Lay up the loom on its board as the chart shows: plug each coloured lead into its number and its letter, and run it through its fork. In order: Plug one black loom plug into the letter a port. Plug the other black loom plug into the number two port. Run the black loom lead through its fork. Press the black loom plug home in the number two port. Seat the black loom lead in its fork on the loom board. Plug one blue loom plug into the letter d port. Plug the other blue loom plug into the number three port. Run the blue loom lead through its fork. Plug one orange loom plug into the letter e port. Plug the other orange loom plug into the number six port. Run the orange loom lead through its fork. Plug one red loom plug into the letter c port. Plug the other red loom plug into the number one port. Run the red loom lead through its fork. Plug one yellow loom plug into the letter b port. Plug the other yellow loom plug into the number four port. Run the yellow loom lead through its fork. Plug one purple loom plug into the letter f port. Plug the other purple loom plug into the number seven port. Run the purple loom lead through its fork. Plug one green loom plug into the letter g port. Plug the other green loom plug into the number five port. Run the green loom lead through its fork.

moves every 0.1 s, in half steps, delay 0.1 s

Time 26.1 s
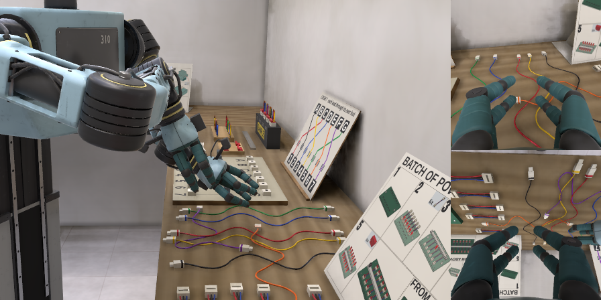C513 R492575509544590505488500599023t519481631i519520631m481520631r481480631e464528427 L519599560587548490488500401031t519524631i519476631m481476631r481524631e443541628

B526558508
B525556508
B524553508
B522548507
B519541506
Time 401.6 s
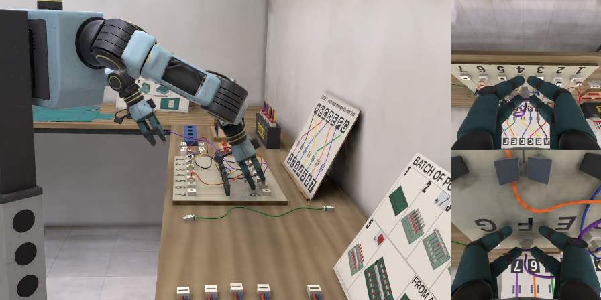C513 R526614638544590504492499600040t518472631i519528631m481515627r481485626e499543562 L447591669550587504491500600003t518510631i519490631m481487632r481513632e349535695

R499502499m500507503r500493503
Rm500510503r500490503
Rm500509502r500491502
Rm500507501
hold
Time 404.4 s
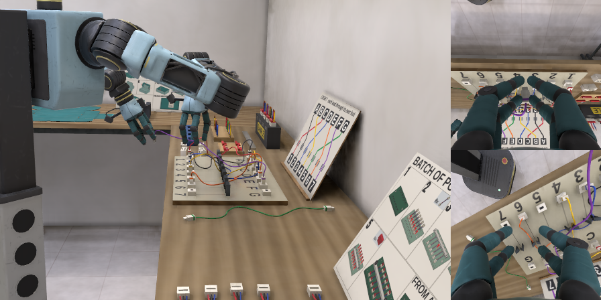C513 R479582635500600500535500594040t518472631i519528631m481528631r481472631e501540563 L438591672550587504491500600003t518510631i519490631m481487632r481513632e340533696

R495502543499478507500
R491504579499462513500
R488506608500446517500
R486508625502438518500
R486510625505438518500
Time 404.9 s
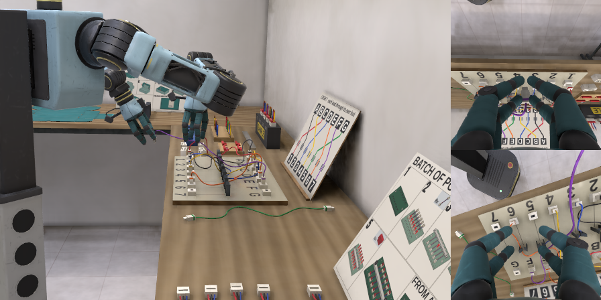C513 R478583647493600498516503599040t518472631i519528631m481528631r481472631e498540575 L438591672550587504491500600003t518510631i519490631m481487632r481513632e340533696

R487520598505450515500
R486532564504466510500
R489534531504482504500
R492530512
R496520502
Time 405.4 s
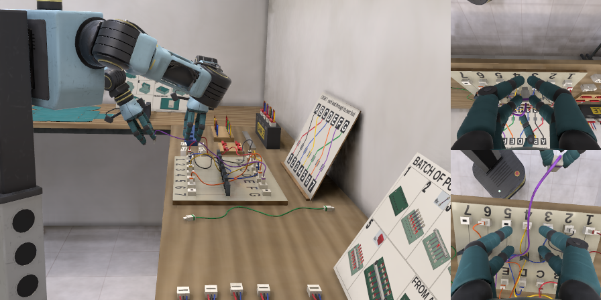C513 R474588667483598495482502598040t518472631i519528631m481528631r481472631e489538593 L438591672550587504491500600003t518510631i519490631m481487632r481513632e340533696

hold
hold
hold
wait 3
Rt500514501i500492501m500494502r500507502
Rt500515500i500489499m500490500r500511500
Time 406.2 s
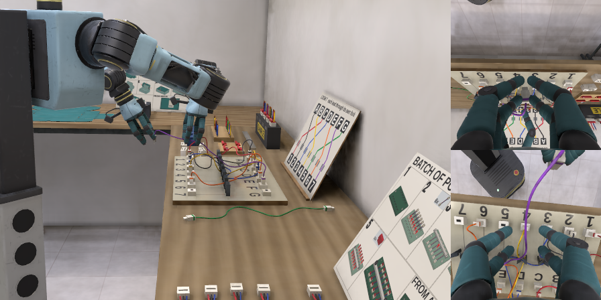C513 R474590667483599496481501598040t518472631i519528631m481528631r481472631e489539593 L438591672550587504491500600003t518510631i519490631m481487632r481513632e340533696

Rt500516499i500488499m500489499r500512499
Rt500515497i500488497m500488498r500513497
Ri500488497m500488497r500512497
Ri500489497m500489497r500511497
Ri500490497m500489497r500511497
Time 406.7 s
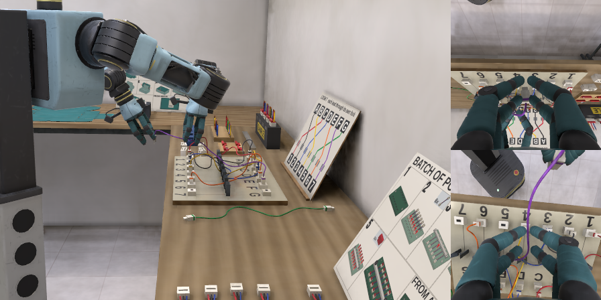C513 R474590667483599496481501598001t518495630i519512629m481514630r481488630e489539593 L438591672550587504491500600003t518510631i519490631m481487632r481513632e340533696

Ri500490497m500491498
hold
hold
hold
R508504486501500499500 L509502481
R519506466501502496500 L522504463501500499500
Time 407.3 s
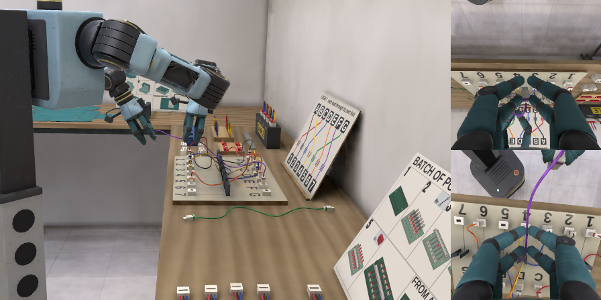C513 R474590667483599496481501598001t518494630i519510630m481509630r481492630e489539593 L438591672550587504491500600003t518510631i519490631m481487632r481513632e340533696

R537512438503504494500 L542506430503500500500
R550516415501506493500 L557508405506498500500
R560518402500506492500 L568510385
R563520394501506490500e540496397 L572512378504498498500
R563520394501506490500 L571512377504500498500
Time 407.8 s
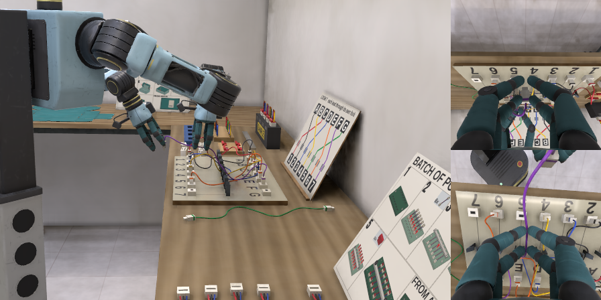C513 R484593652489599498484500599001t518494630i519510630m481509630r481492630e496541579 L450593654550587507491498600003t518510631i519490631m481487632r481513632e356540693

R563520391501506490500 L571510377506500500500
R564520392500506489500 L571510377506500500500e621522425
R563522394500506489500 L572512378504500498500e614516415
R557524402500506492500 L565518388504500498500
R549528417500506492500 L556526404
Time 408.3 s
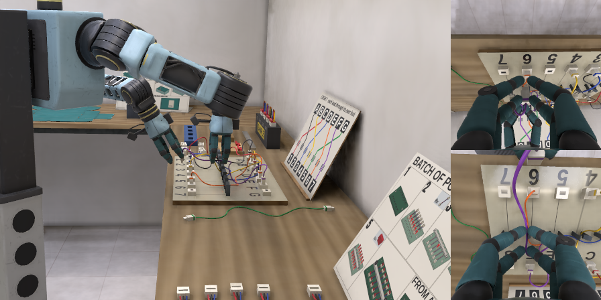C513 R498597629497600500489499599001t518494630i519510630m481509630r481492630e502539555 L466595628549586510490494599003t518510631i519490631m481487632r481513632e383546679

R533528443 L537532433
R516526468 L519534463501500499500
R504518487 L505526486
L500514497
hold
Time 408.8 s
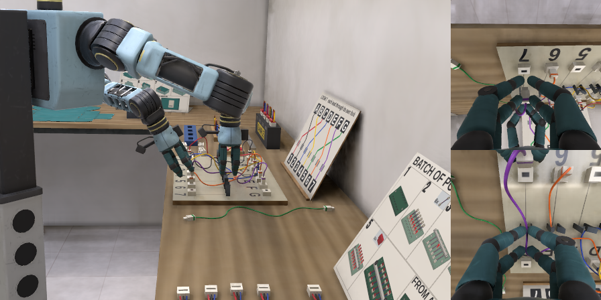C513 R504602619500600500491500600001t518494630i519510630m481509630r481492630e502536544 L473601616550586512490492599003t518510631i519490631m481487632r481513632e393549666

hold
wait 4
R497524500 L499512501
R496546502 L499522501
R496562502 L499530501
R496562502 L499530501
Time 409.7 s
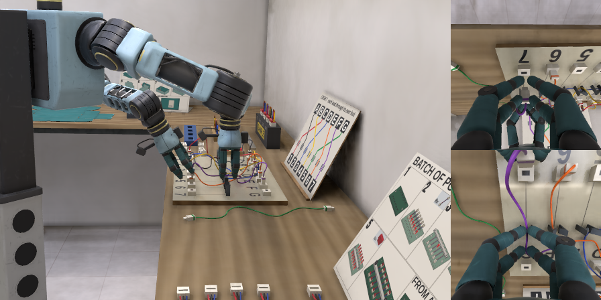C513 R504606619500600500491500600001t518494630i519510630m481509630r481492630e501538544 L473603617550586511490493599003t518510631i519490631m481487632r481513632e393550666

R497552500 L499530501
R497542497 L497526500
R498528493 L499520499
R500514489 L499514499
R498502487
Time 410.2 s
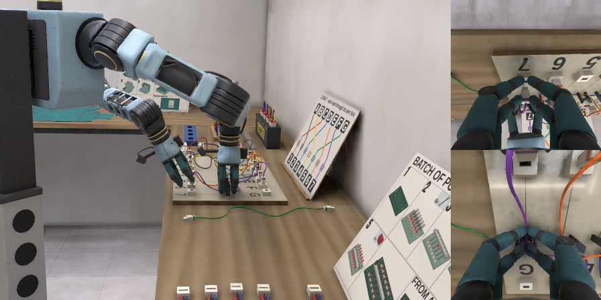C513 R504617619500600500491500600001t518493630i519510630m481509630r481492630e500542546 L473609617550586511490493599003t518510631i519490631m481487632r481513632e392552664

R498494487 L497506497
R497488492 L497504500
R498484496
R499488499 Lr500463475
hold
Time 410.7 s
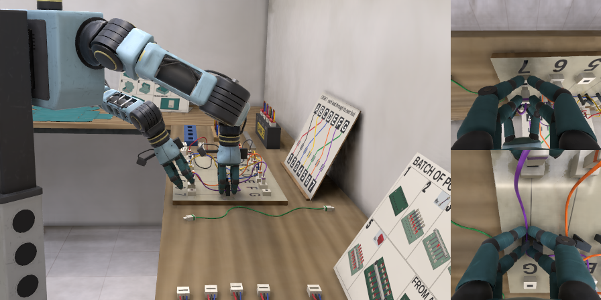C513 R504615617500600500491500600001t518493630i519510630m481509630r481492630e500540543 L473610617550586511490493599003t518510631i519490631m481487632r481513632e392552664

hold
hold
L499506499
L497510497
L497512497
L497514500
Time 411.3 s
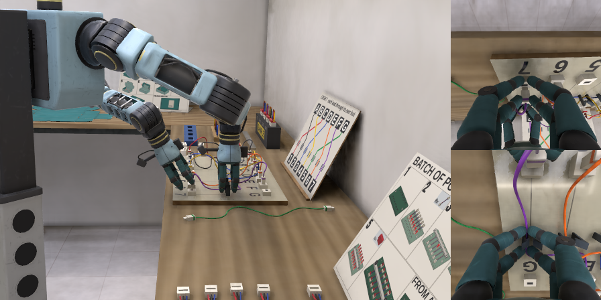C513 R504614617500600500491500600001t518493630i519510630m481509630r481492630e500540543 L473611617550586511490493599003t518510631i519490631m481487632r481513632e392552664

L497514500
L497514500
L497514500
L499518501
L500518503500500500500
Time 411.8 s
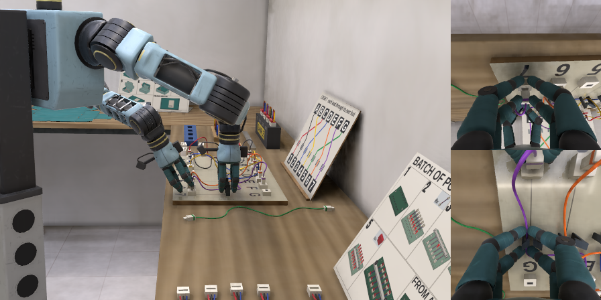C513 R504614617500600500491500600001t518493630i519510630m481509630r481492630e500540543 L473612617550586511490493599003t518510631i519490631m481487632r481512632e392553663

hold
hold
L499512501
hold
hold
